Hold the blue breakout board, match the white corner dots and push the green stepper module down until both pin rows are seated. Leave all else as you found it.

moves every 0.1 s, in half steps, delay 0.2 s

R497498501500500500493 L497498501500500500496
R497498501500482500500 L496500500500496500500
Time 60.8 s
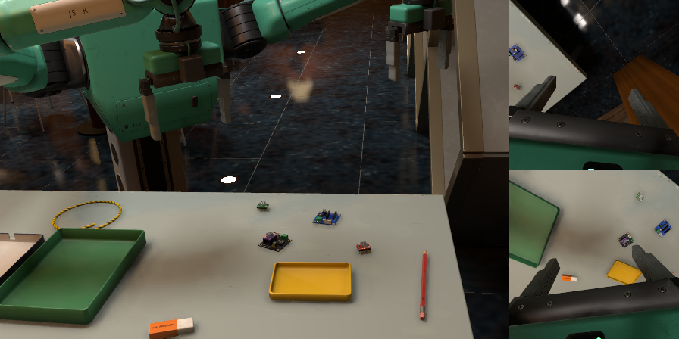C523 R471571467500600500589500546110e378528466 L575570517500600501589500546110e583528609

R497498501500454500492 L494502499502490501497
R497500501500426500500 L488508496505484503500
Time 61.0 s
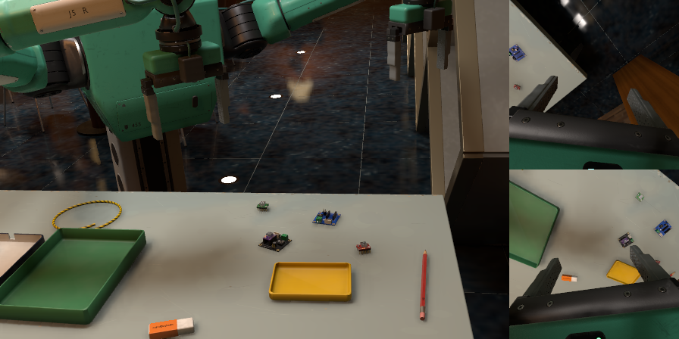C523 R471571467500600500588500548103e378528466 L575570517500600501589500546106e583528609

R497500501500406500493e507518495 L485512495509476504497
R497498501500396500500 L481516493508470506500
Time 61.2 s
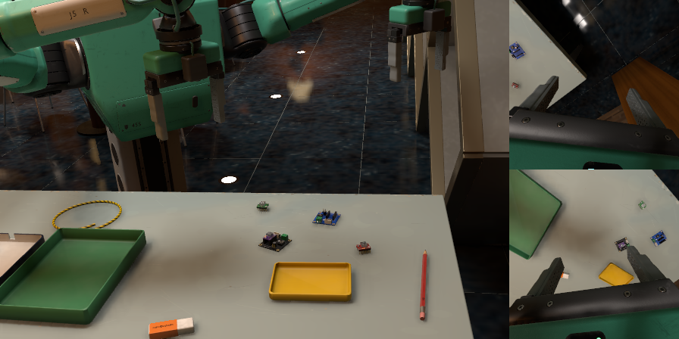C523 R471571467500600500576500565096e378529466 L574571517499600502587500550103e583528609

R497498501500392500493e504516496 L479516494508466506496
R498500504500398500500 L479516494508464506500
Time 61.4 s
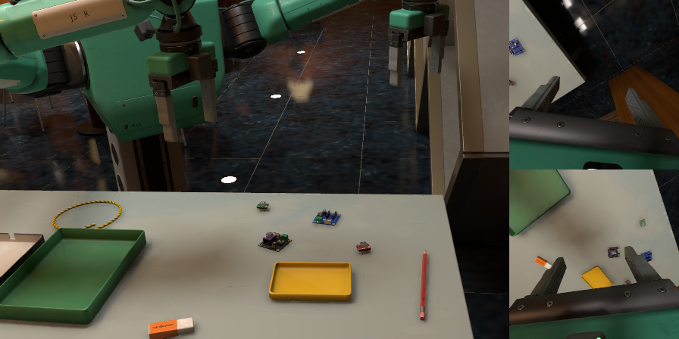C523 R471571467500600500547500588089e379531465 L573573516497600505581499558100e583528606

R498498504500410500493 L479516492507466508497
R504504509500436500500 L479516492506466510500
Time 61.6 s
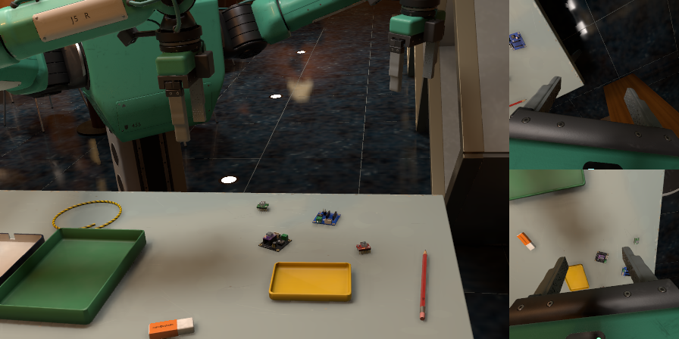C523 R471571467500600500509500600082e379533465 L571575516494600507573499568096e583528605

R513514518500464500492 L479516492506466510496
R527528536500476500500 L479516492506466510500e497500483
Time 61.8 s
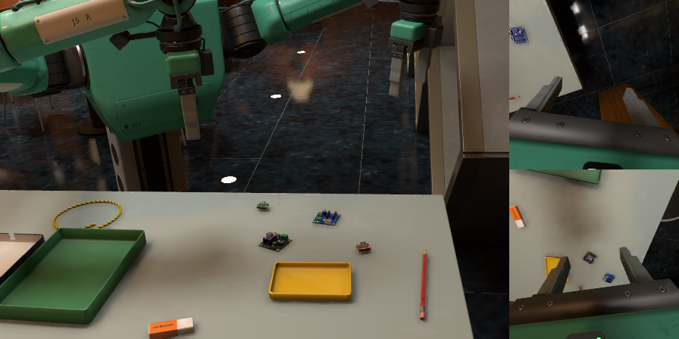C523 R471571467500600500485500599075e379535464 L569576515491599509566499575093e583528603

R539542551500472500493 L479516492506466510497
R547554559500468500500e554522500 L478516491504466511500
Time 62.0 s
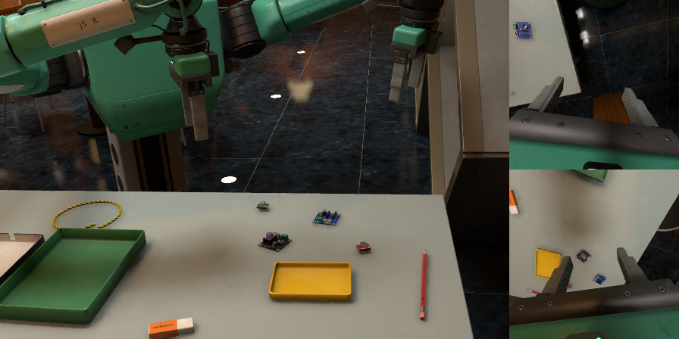C523 R472573469500600500470500595067e381536464 L567578514486599510556500583089e583529601

R547558557500464500493e553522502 L479518489504466511496
R544558555501462498500 L479516489504466511500
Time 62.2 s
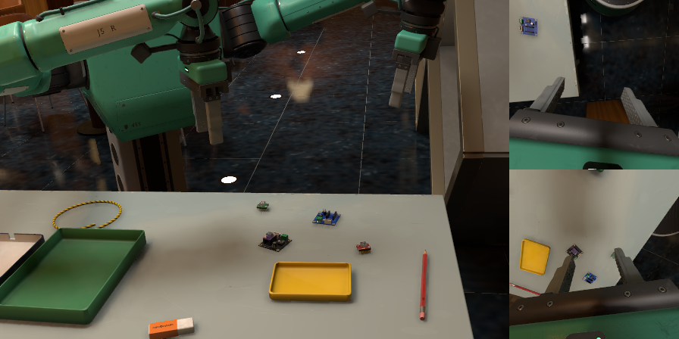C523 R478579476499600500457500591060e386538464 L565581512480598510542499591086e582529600

R539558551499462497493 L479514489502466510497
R534560544498464499500 L479514489501466512500
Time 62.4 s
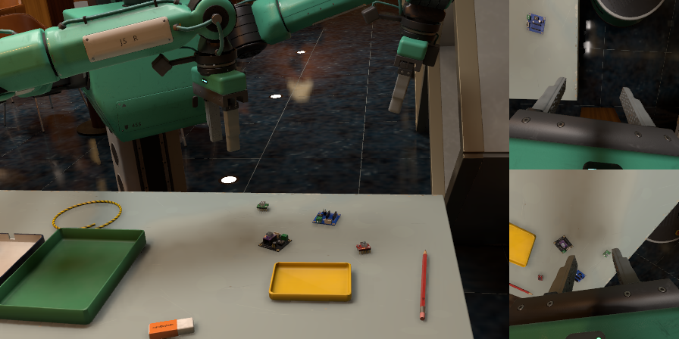C523 R483585482499600500445499584053e391540464 L563583511475597508530499595082e583530600

R530558539500464500493 L479516487501464512496
R526558533501462498500 L479516487501464512500
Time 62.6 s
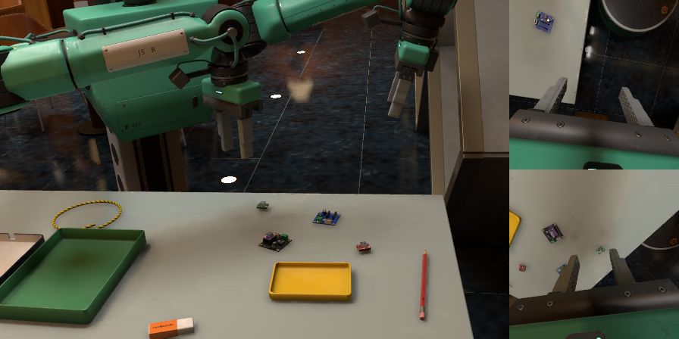C523 R488592487500600500434500575046e396544464 L561585510471595505517500598079e583531600

R521558529501462498497 L479516487499466511497e503506504
R515558523500462500500 L478516487499466511500
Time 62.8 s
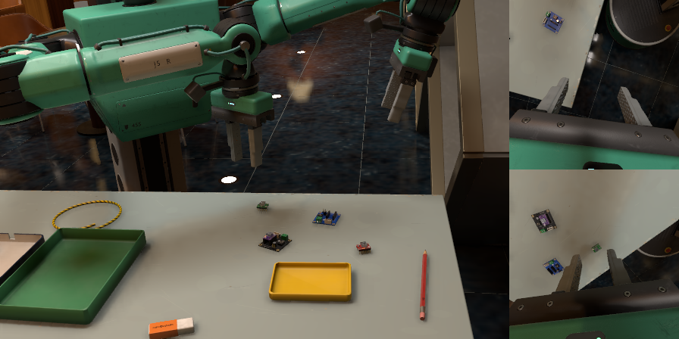C523 R491598491499600500425500566039e401547465 L559587508466594502504499600075e584532600

R512558517500464500500 L478514487499466511496
R508552511500468500500e516524504 L479514487496466512500
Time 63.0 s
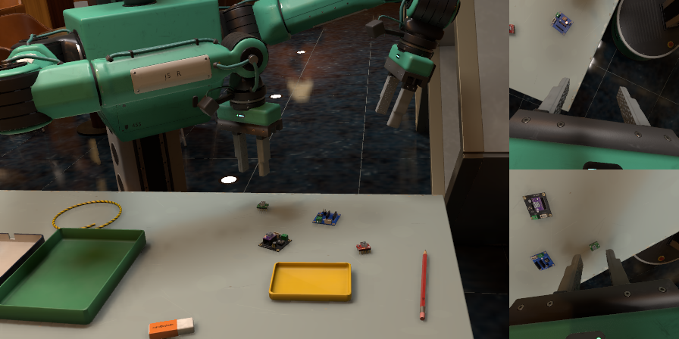C523 R493605494500600500416500554036e404551465 L557589507462593497491500600072e584533601

R504542506500472500500 L480516486495466511497
R500528504499480497500 L482516487495466511500
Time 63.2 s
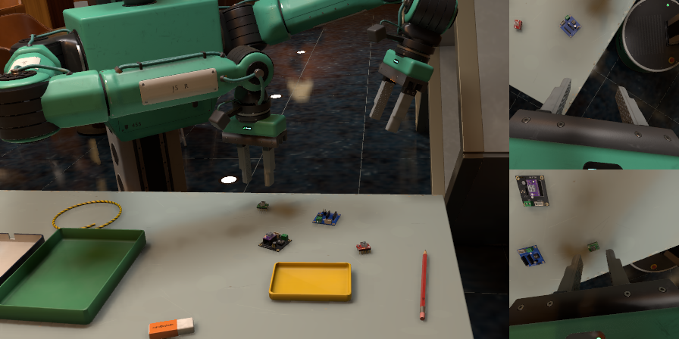C523 R495611495499600500409499542036e406555465 L555591505459591492479499598068e584534602

R498516504501488498500 L480514486495466511496
R497508501500494500500 L482514487495466511500
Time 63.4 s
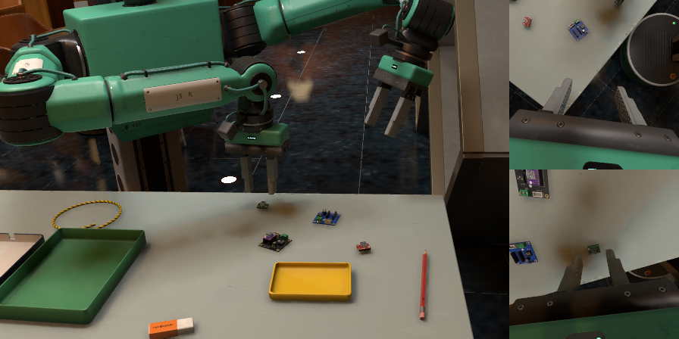C523 R495615496499600500406499533036e407556465 L553593504457589485466500594065e585536604

L482514487495466511500
L482516487494466508500e503504513
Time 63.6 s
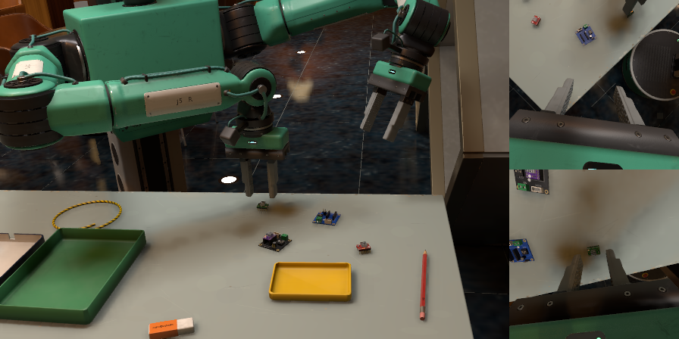C523 R495617496500600500405500530036e407558465 L551594502456587478454500589061e586537606

L483516485494466508500e501498512
L483514485491466509500
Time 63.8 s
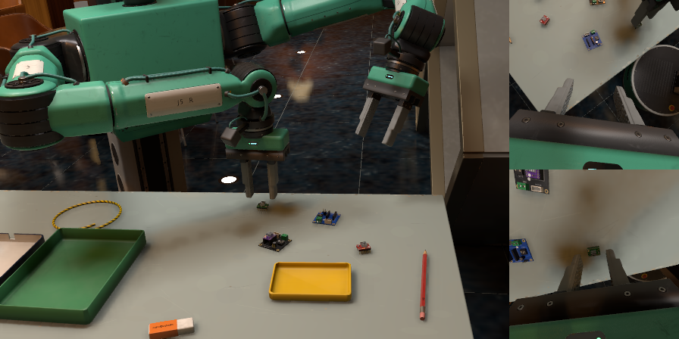C523 R495617496500600500404500530036e407558465 L549596501456585470443500582061e586538608

L485516486492464507500
L487512487492468507500
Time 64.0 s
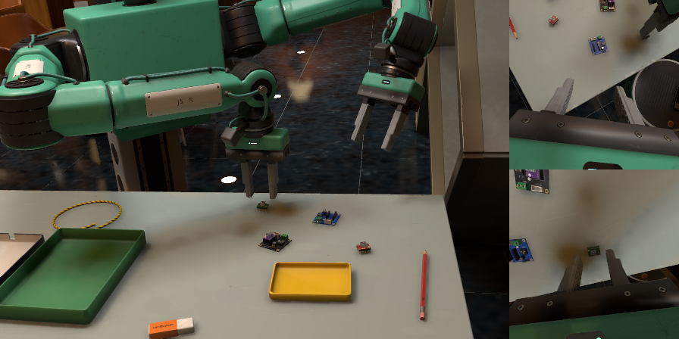C523 R495617496500600500404500530036e408558465 L548598499457583465436500577061e586538610

L487510489493476505500
L492506494494482504500
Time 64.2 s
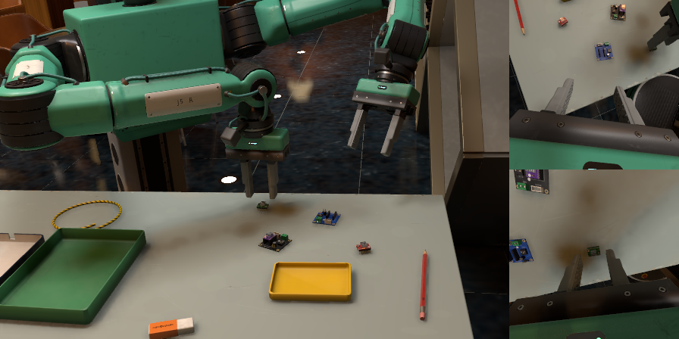C523 R495617496500600500405500530036e407558465 L547600498460581457426500567061e587538611

L495504497497488501500
hold
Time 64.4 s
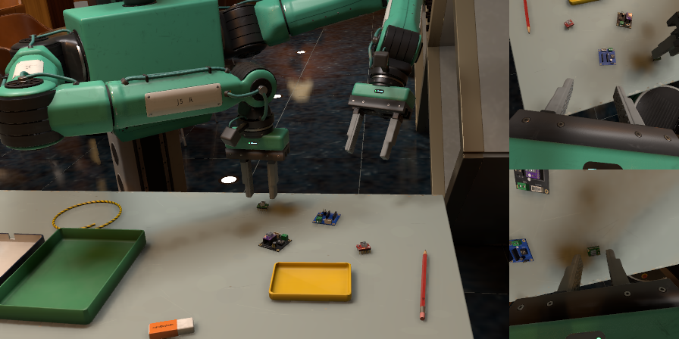C523 R495617496500600500405500530036e407558465 L545601496463578450419500559061e587538612

L496498500500498500500
hold
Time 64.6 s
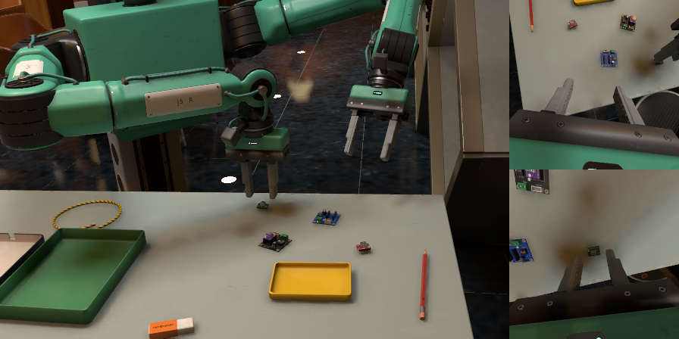C523 R495617496500600500405500530036e407558465 L545602496465578448417500556061e587538612

L497498501
hold
hold
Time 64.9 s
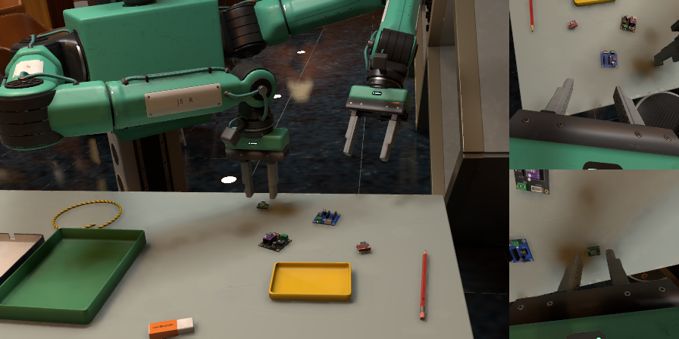C523 R495617496500600500405500530036e407558465 L545602496465578448417500555061e587538612

hold
R495496502 L495496502
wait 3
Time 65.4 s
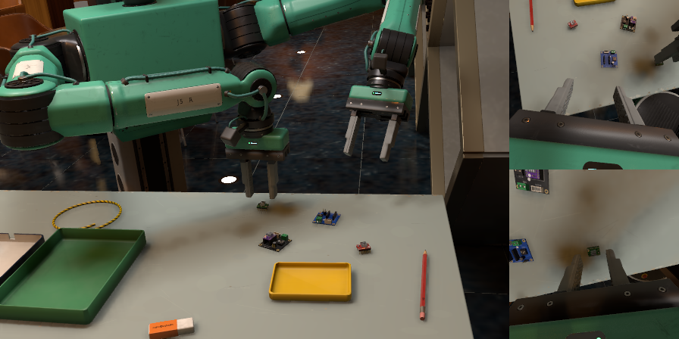C523 R495617496500600500405500530036e407558465 L545602496465578448417500555061e587538612

R500506500
R500514500500500500497
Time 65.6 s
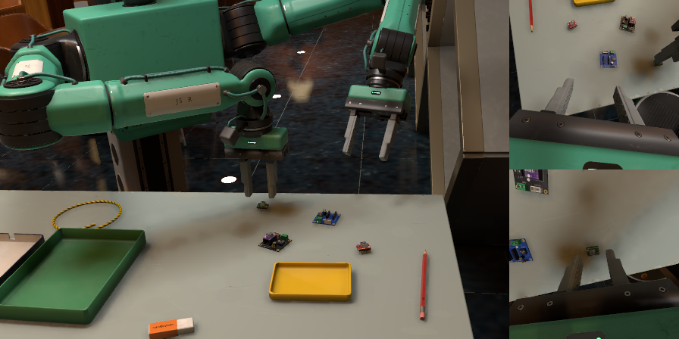C523 R495617496500600500405500530036e407558465 L545602496465578448417500555061e586538612

R498518499
R498516499
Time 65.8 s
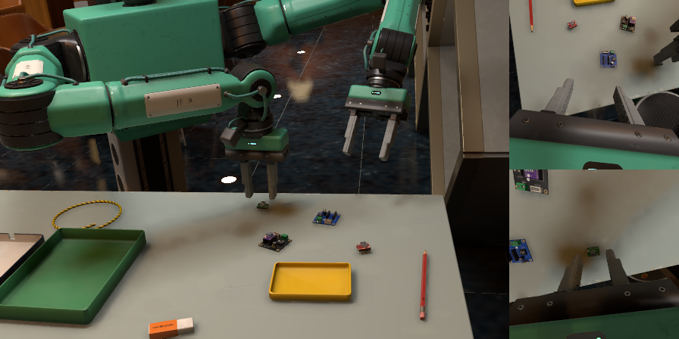C523 R495618496500600500405500530034e407558465 L545602496465578448417500555061e586538612

R497514501
R499510502
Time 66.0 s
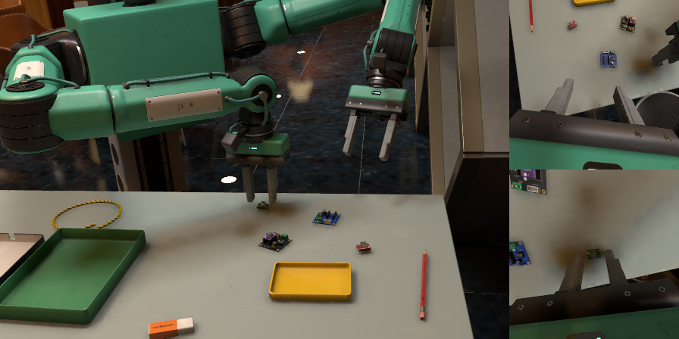C523 R495620496499600500405499530033e408559465 L545602496465578448417500555061e586538612

R499506502
R497504501501500498497
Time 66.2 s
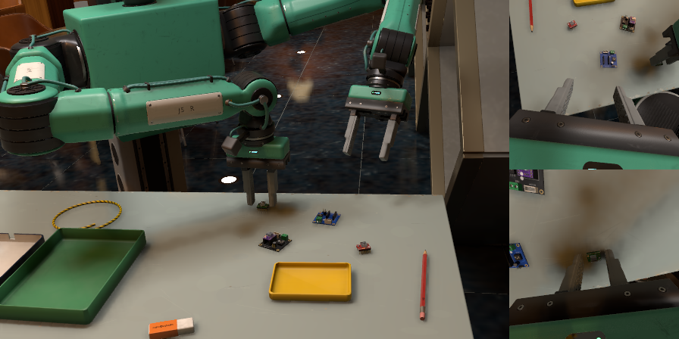C523 R495622496499600500405499530033e408561465 L545602496465578448417500555061e586538612

hold
hold
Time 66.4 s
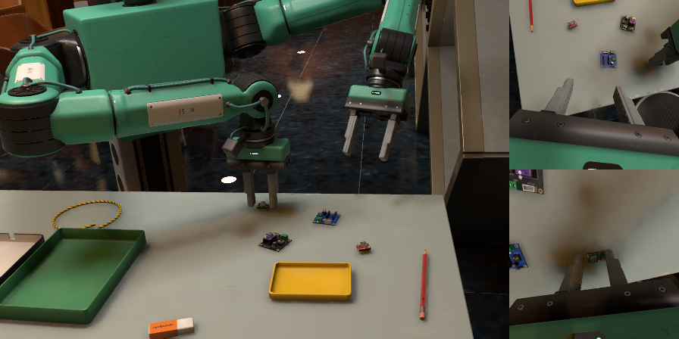C523 R495622496500600500405500530032e408561466 L545602496465578448417500555061e586538612

hold
R500498500500500500492
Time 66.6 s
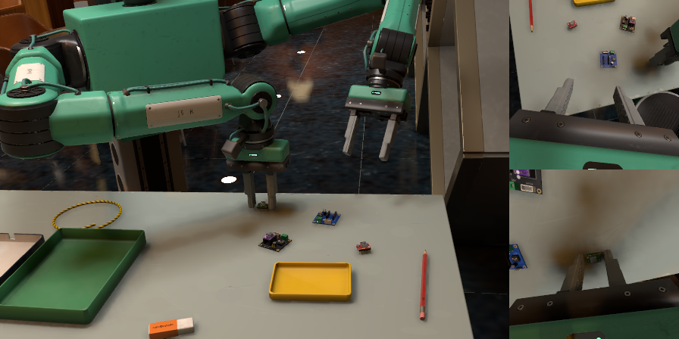C523 R495623496500600500405500530030e407562465 L545602496465578448417500555061e586538612

hold
R497498501
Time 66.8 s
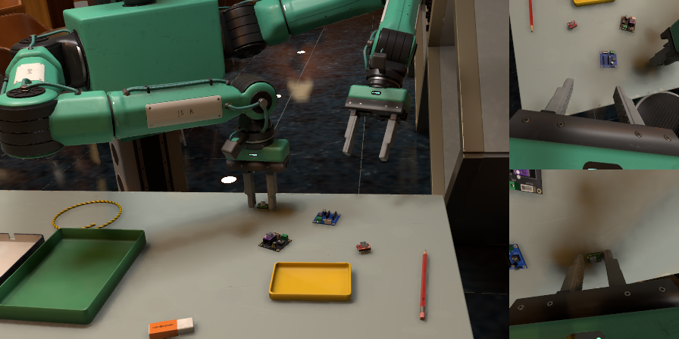C523 R495623496500600500405500530022e407562465 L545602496465578448417500555061e586538612

hold
R497498501500500500489
hold
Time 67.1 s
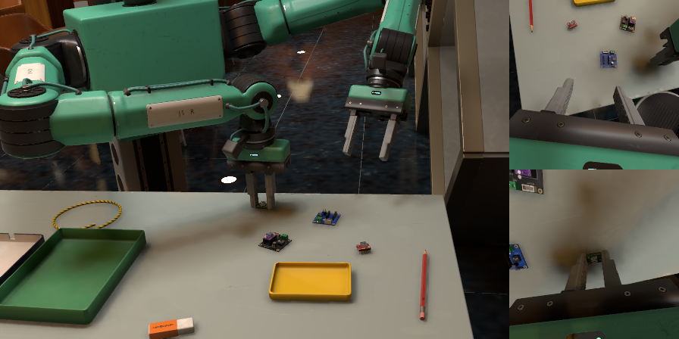C523 R495623496500600501405500530022e407562465 L545602496465578448417500555061e586538612

hold
hold
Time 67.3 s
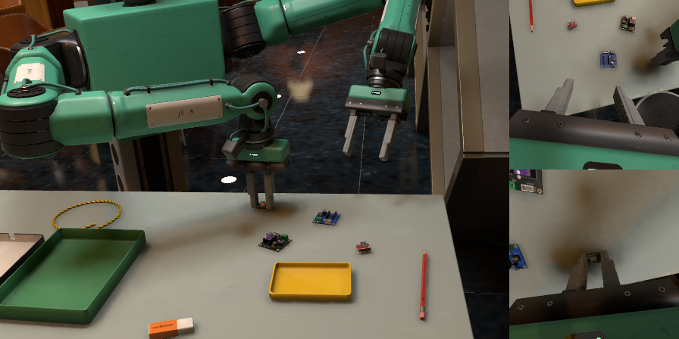C523 R495623496500600501405500530020e407562465 L545602496465578448417500555061e586538612

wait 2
R499488502498504499500
R499478502498510499500
R503474499498520499500 L493500501497500501500
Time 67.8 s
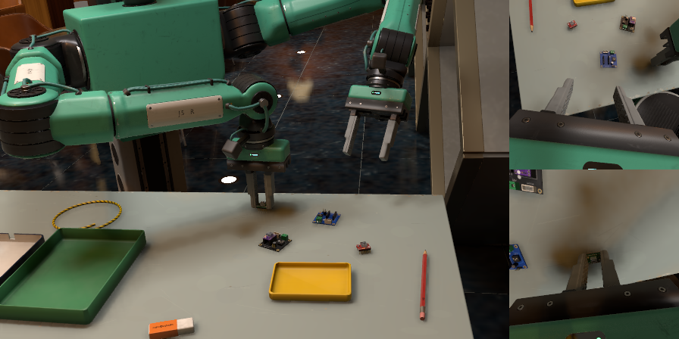C523 R495623496500600501405500530020e407562465 L545602496465578448417500555061e586538612

R506476496500530500500 L489502499497498501500
R512478495500536500500 L483504498495498502500
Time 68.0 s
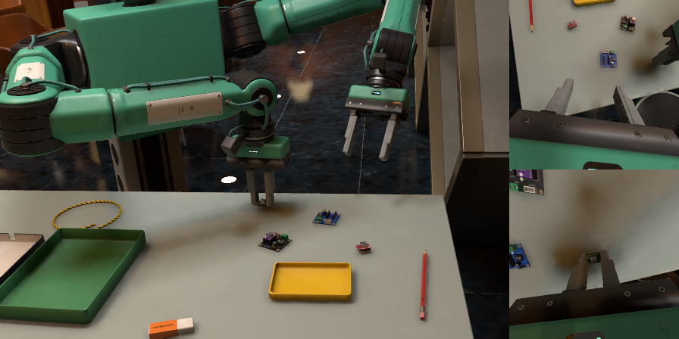C523 R496621496500600500405500532020e408560465 L545602496465578448417500555061e586538612

R514480494500536500500 L477506497494498504500
R518482491500536500500e515490505 L477508497494496504500
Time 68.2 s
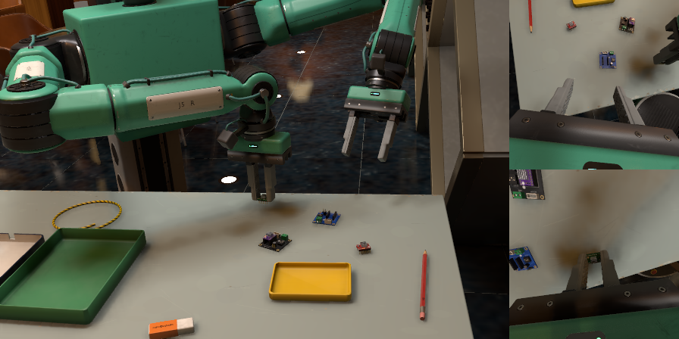C523 R497618495500600500410500543020e408559466 L544602496465577447416500555061e587538612

R521482490500538500500e517488506 L478508496494496504500
R523482489498538499500e519492507 L475510496491496504500
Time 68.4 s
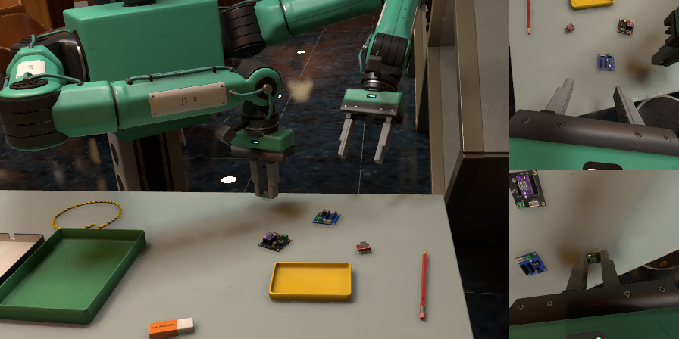C523 R498616494500600500416500555020e410559466 L542603495464575445416500554061e587539612

R525484490498536499500e522492509 L478510496491496504500
R527488487500538500500 L479510496491496504500
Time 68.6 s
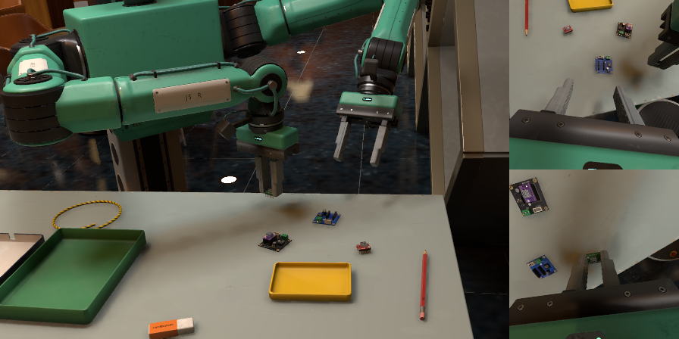C523 R501614493500600500425500566020e411557467 L540604495464574442415500553061e587538612

R530490486501538498500 L479510496493496505500
R529490487501538498500 L480510495494496504500e503514490
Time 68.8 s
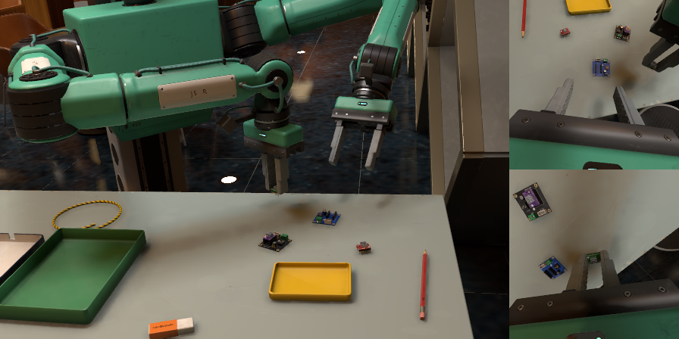C523 R504613492500600499435500576020e414556468 L537606494464571439414500552061e587539611

R530492486498538499500 L480510495492496503500e503520490
R530494486498536499500 L482512496491496504500e504520493
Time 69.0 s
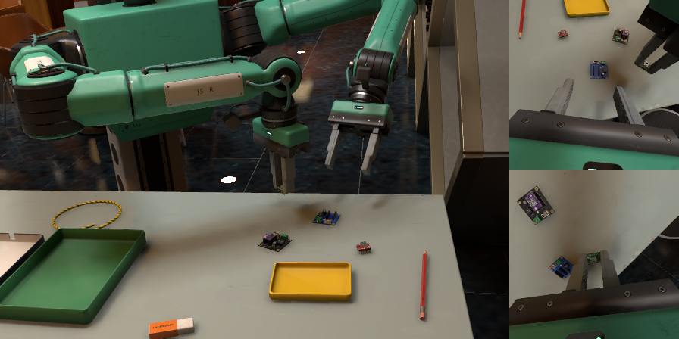C523 R507612490500600500446500584020e416556469 L535607494463568437414500550061e587540611

R530496486498536499500 L485512495491496504500e504522493
R529496487501538498500 L486512493492496503500e503520490
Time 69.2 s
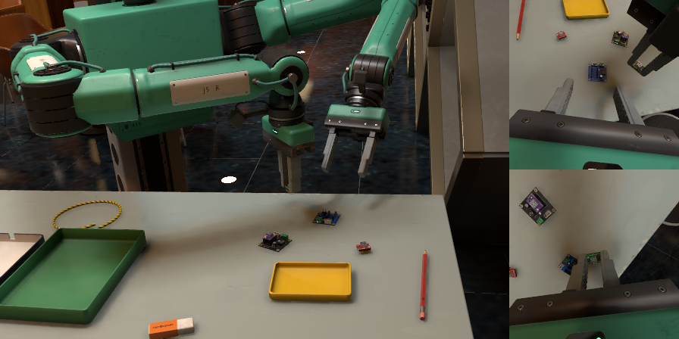C523 R510611489500600500459500591020e419555470 L534608493464566435413501549061e587541610

R529498487501538498500 L485512495492496503500e501522489
R527498487498536499500 L486512493491496504500
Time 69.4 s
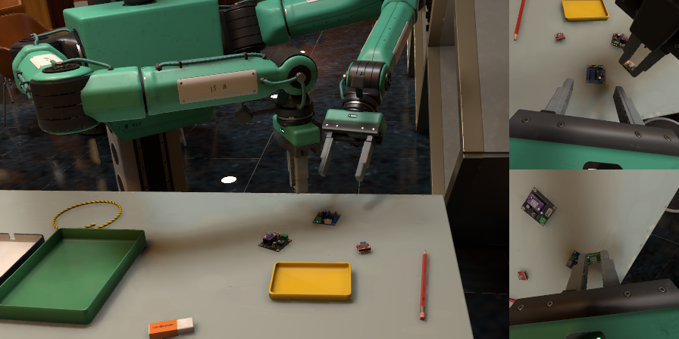C523 R514611487500600499472501596020e422555471 L532610492463563432412501548061e587543610

R526500488498538499500 L486514493493496505500
R523502489500538500500 L486514493494496504500
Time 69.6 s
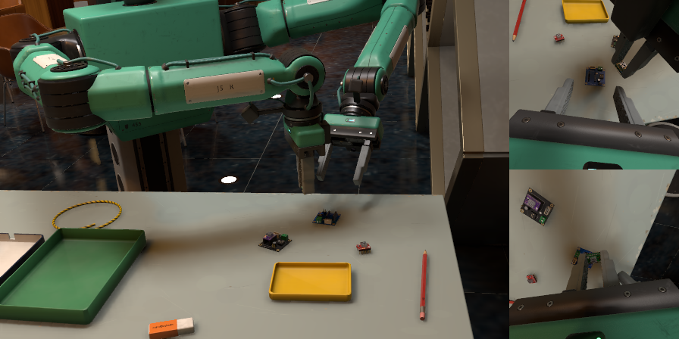C523 R516611486500600500483500598020e425555473 L531611491464562430412501547061e588545609

R521504488501538498500 L487514494492496503500
R518504491499536497500 L490514493491496504500
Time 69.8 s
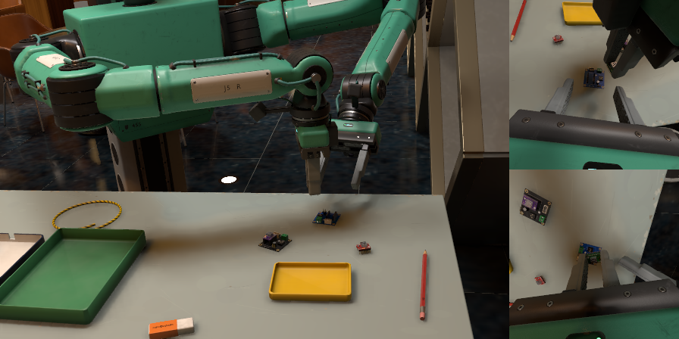C523 R520611484500600499500501600020e427555474 L530613490464558427411500545061e588548608

R514504494498536499500e519500512 L492514494491496504500
R511504496500532500500e517498511 L492512494492496503500
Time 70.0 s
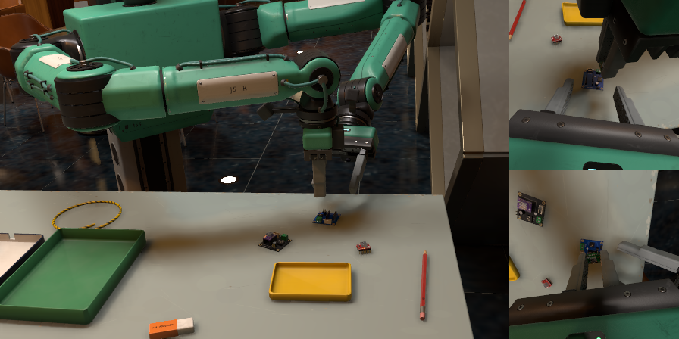C523 R523612483500600500514500599020e430556476 L529615489464556425410501544061e588552608

R508504497500524500500 L494508495495496502500
R504508497500514500500 L496504496
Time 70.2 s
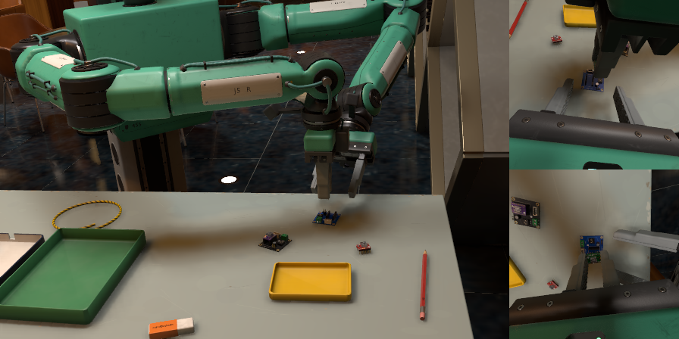C523 R525612482500600499527501596020e431556476 L528616489464553423409500542061e589557609

R501508498 L496502498497500501500
R498504499500502500500
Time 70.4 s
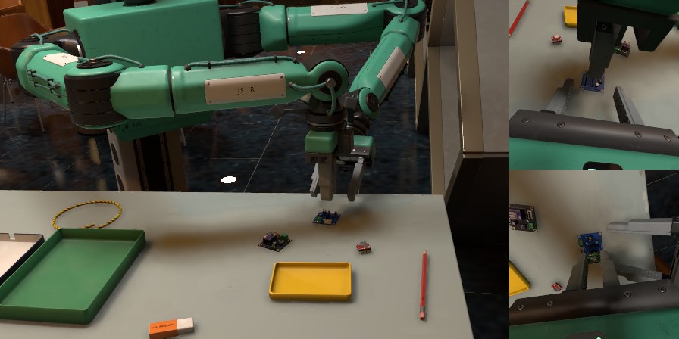C523 R526613482500600500536500593020e433556477 L528617488465551421409501541061e589561609

hold
L497498501
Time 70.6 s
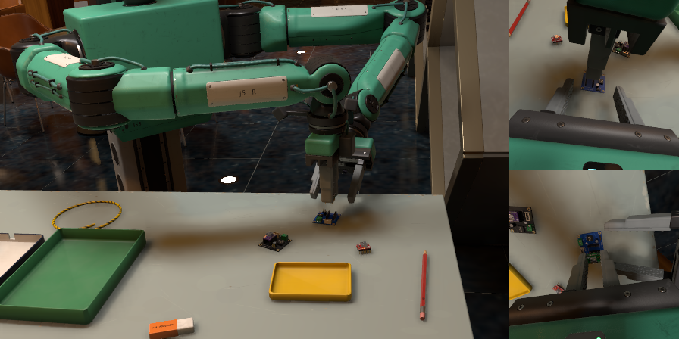C523 R526614481500600500539500592020e433557478 L528618488465550421409500541061e589562609

R499498502
hold
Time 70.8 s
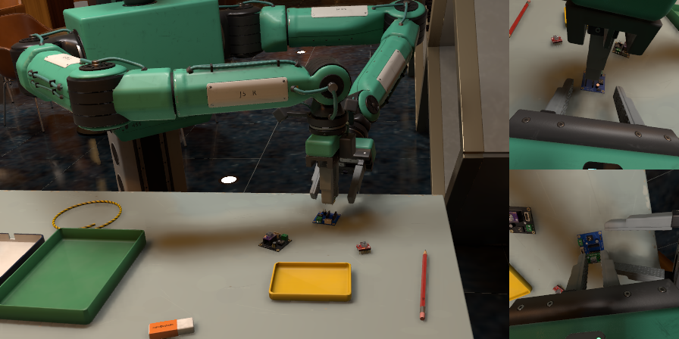C523 R526614481500600500539501592020e433557478 L528618488465550421409501541061e589562609

L496500500500500500497
R497500501 L493504492
